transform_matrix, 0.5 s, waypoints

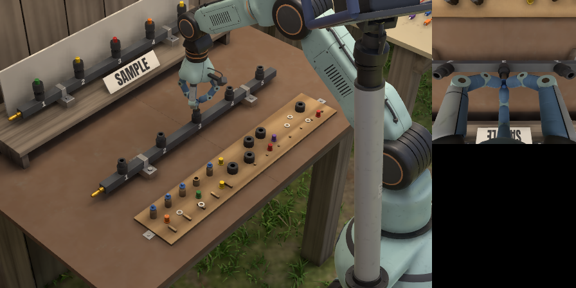R 566 0 910, 0 0 -100, 50 87 0, 10, tips 0 -13 132, 12 6 132, -11 6 132. Base. Camera -495 1148 2109, 49 -57 -65, -75 -66 2
matrix: -0.867 0.498 -0.002 0.566 0.498 0.867 0.003 0.000 0.003 0.002 -1.000 0.910; gripper: 0.010; thumb: 0.000 -0.013 0.132; index: 0.012 0.006 0.132; middle: -0.011 0.006 0.132
base: 0.000 0.000 0.000

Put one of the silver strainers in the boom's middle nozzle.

matrix: -0.867 0.498 -0.001 0.566 0.498 0.867 0.003 0.000 0.002 0.003 -1.000 0.894; gripper: 0.000; thumb: 0.000 -0.011 0.131; index: 0.009 0.004 0.130; middle: -0.008 0.004 0.130
